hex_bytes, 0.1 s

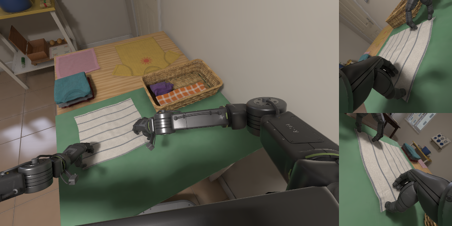R -116 598 303, -6 100 4, -86 -7 50, 42, tips 13 9 103, 18 64 105, 4 64 105, -10 64 102, -23 65 92. L -323 598 203, 1 100 7, -17 7 -98, 41, tips 13 -10 104, 18 -64 105, 3 -63 105, -10 -64 102, -23 -66 92. Base. Head -8 55. Camera 1412, 0 82 57, 100 0 0

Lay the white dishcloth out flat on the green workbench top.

8017F97FE8008008007738008008008008008008008008008008008008008008007FD8147FE8008008007B5800800800800800800800800800800800800800800800800800800800800
